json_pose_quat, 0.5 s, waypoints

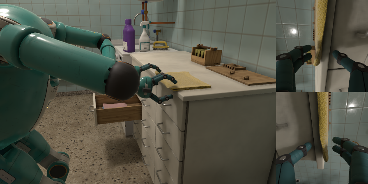R 608 -90 861, 99 1 -14, 14 1 99, 49, tips 0 -34 145, 12 33 146, -12 33 146. L 604 101 862, 99 0 -15, -15 0 -99, 50, tips 0 34 145, 12 -33 147, -12 -33 147. Base. Camera 303 -841 1133, 20 92 -34, 98 -22 -1
{"right": {"position": [0.608, -0.090, 0.861], "rotation": [0.463, 0.530, 0.537, 0.466], "gripper": 0.049, "thumb": [0.000, -0.034, 0.145], "index": [0.012, 0.033, 0.146], "middle": [-0.012, 0.033, 0.146]}, "left": {"position": [0.604, 0.101, 0.862], "rotation": [0.461, -0.539, 0.536, -0.459], "gripper": 0.050, "thumb": [0.000, 0.034, 0.145], "index": [0.012, -0.033, 0.147], "middle": [-0.012, -0.033, 0.147]}, "base": [0.000, 0.000, 0.000]}

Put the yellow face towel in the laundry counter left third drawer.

{"right": {"position": [0.609, -0.090, 0.864], "gripper": 0.035, "thumb": [0.000, -0.026, 0.145], "index": [0.012, 0.024, 0.147], "middle": [-0.012, 0.026, 0.146]}, "left": {"position": [0.605, 0.102, 0.865], "gripper": 0.033, "thumb": [0.000, 0.025, 0.145], "index": [0.012, -0.024, 0.147], "middle": [-0.012, -0.024, 0.147]}}
